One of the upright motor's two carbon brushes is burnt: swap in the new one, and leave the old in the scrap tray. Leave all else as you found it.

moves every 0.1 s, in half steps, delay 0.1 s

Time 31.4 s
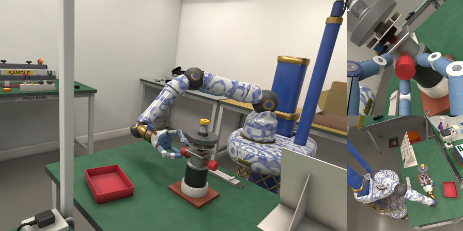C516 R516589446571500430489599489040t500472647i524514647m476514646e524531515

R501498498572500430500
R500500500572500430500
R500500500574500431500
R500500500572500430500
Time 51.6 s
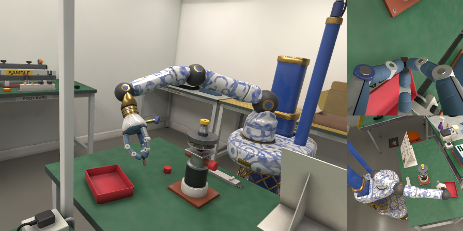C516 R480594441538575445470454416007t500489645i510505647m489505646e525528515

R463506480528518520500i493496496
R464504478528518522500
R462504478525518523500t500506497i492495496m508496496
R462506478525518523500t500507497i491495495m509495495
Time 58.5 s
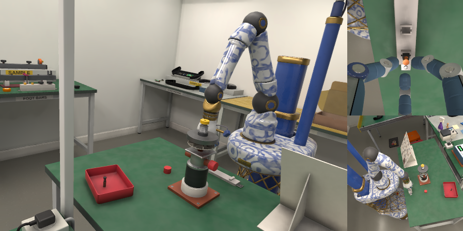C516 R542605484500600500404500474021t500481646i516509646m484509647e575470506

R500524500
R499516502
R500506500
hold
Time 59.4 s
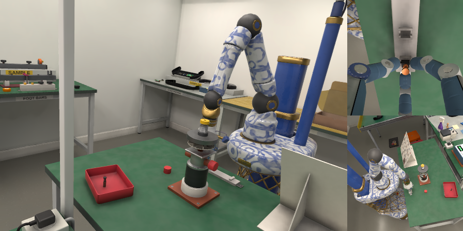C516 R542610484500600500404500474016t500484646i514508646m487508647e570473504

Rt500504500i496498500m505497499
Rt500504500i496498500m505497499
Rt500504500i496498500m505497500
Ri500499500m499500500
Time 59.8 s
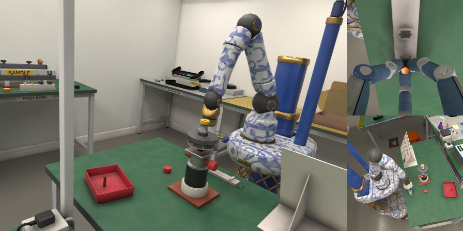C516 R542610484500600500404500474006t500488647i510506647m492505647e570473504

Rt500503498i496497497m504498497
Rt500505497i492495495m508495494
Rt500507496i489494493m512493493
Rt500505497i493496496m507496496
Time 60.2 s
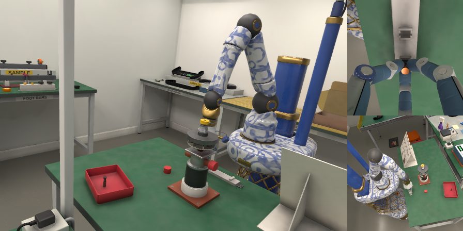C516 R542610484500600500404500474004t500490646i509505646m493504646e570473504

hold
hold
R500480500i493496496
R500460500498498499500
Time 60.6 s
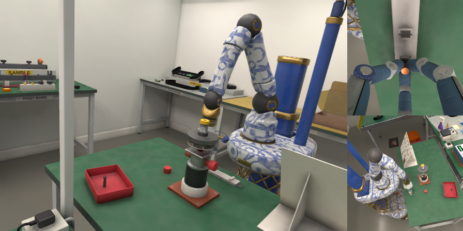C516 R542610484500600500404500474004t500489646i509505646m493504646e570473504

R495452496495492496500i492496496m507496496
R486454492491486490500m508496496
R478468486485480485500t500507497i491495495m509495495
R476482484481476483500i490495494m510495494
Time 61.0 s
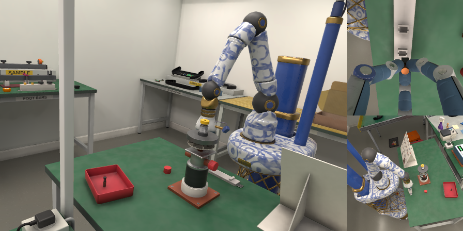C516 R540600483504600496406503467004t500489646i509505646m493504646e576470509

R473490482479474483500
R473492482476474484500
R472494484476474486500
R474494485475476487500
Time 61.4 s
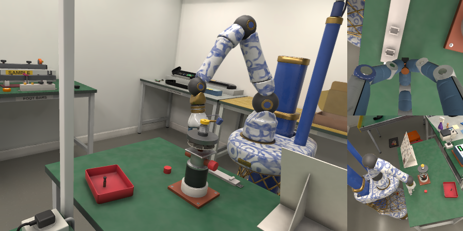C516 R535598478518597482414507449003t500490646i509505646m493504646e569473516

R475494483475476487500
R475494483473474487500
R473494482472476488500
R473494482472478490500
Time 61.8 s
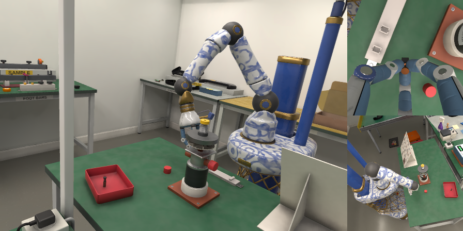C516 R529596475531590469426503433003t500490646i509505646m493504646e559480524

R475494483472478490500e454550542
R475494483472478490500
R474494485471478492500
R473494482468480493500
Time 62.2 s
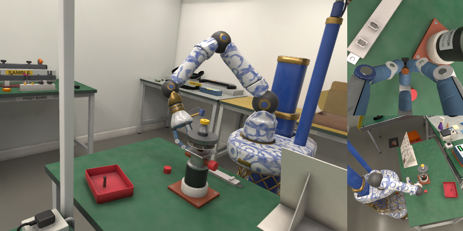C516 R524594471543580458438492422003t500490646i509505646m493504646e549490532

R475494483468482493500
R475494481468482493500
R475496483467482495500
R475494483466484494500
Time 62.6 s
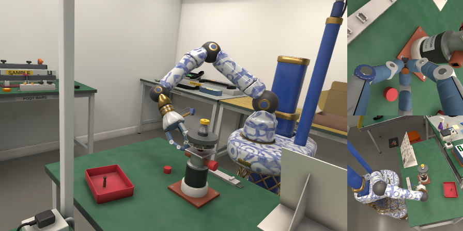C516 R519593467553566448448476418003t500490646i509505646m493504646e541502537

R475494483465486496500
R475494481467486497500
R475496481467486497500
R475496481465488496500
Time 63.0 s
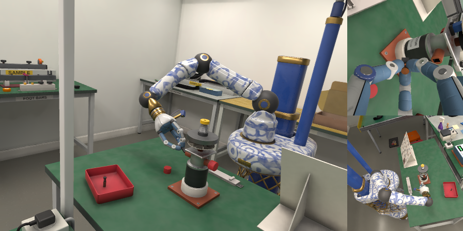C516 R514591463561550439457457421003t500490646i509505646m493504646e534516540

R478496480464490498500
R482496482464490498500
R484494480462490497500
R486496481462492497500
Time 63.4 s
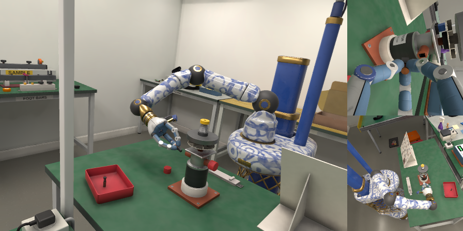C516 R509590459567533434462438431003t500490646i509505646m493504646e528530539

R491498481463494500500
R496498479463496500500
R507500479461498499500
R515502480464498498500
